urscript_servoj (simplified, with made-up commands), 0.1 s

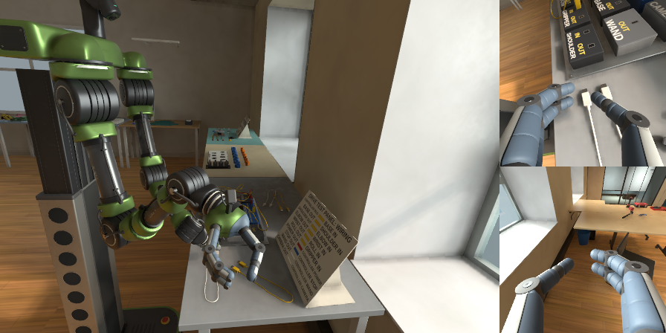R joints 37 8 126 -1 -63 100, 472 -634 426, 15 -93 -35, -98 -20 9, 24, tips 0 -21 145, 12 20 146, -12 20 147. L joints -58 17 64 -45 -86 -154, 398 -42 57, -2 73 -68, 93 -25 -29, 24, tips 0 21 145, 12 -20 146, -12 -20 147. Torso joints 751. Base. Camera 433 -980 738, 13 94 -32, 99 -12 5
right: servoj([0.6516, 0.1377, 2.2071, -0.0139, -1.1003, 1.7430])
right: rq_move(206)
right: set_thumb([0.000, -0.021, 0.145])
right: set_index([0.012, 0.020, 0.146])
right: set_middle([-0.012, 0.020, 0.147])
left: servoj([-1.0101, 0.3013, 1.1224, -0.7834, -1.4952, -2.6893])
left: rq_move(207)
left: set_thumb([0.000, 0.021, 0.145])
left: set_index([0.012, -0.020, 0.146])
left: set_middle([-0.012, -0.020, 0.147])
set_torso([0.751])
set_base([0.000, 0.000, 0.0000])

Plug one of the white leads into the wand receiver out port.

left: servoj([-1.0100, 0.3243, 1.0104, -0.7890, -1.4387, -2.6380])
set_base([0.000, 0.000, -0.0002])
